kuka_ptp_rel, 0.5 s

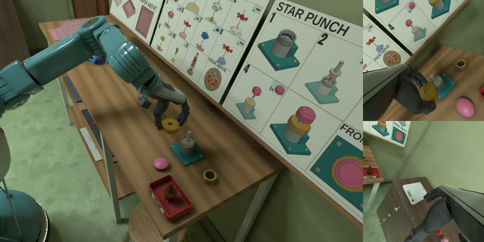R joints 148 11 -65 82 -99 113 -112, 567 -27 273, 0 0 -100, 100 0 0, 96, tips 15 -12 123, 21 106 124, 4 106 125. L joints -15 121 57 98 78 -99 90, 609 437 116, 0 -1 -100, -47 -88 1, 45, tips 16 -16 124, 24 -76 125, 6 -75 125. Torso joints 30. Base. Camera 900 -24 581, -37 67 -64, 84 54 8

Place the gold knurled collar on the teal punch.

R: PTP_REL {A1 0.01, A2 0.03, A3 0.02, A4 0.06, A5 0.02, A6 0.02, A7 0.03}
L: PTP_REL {A1 -4.17, A2 4.65, A3 -0.86, A4 -12.75, A5 -0.01, A6 5.95, A7 -6.42}
L: GRIP(30.2)
L: SET_thumb({thumb_x -1.5, thumb_y -0.5, thumb_z 0.1})
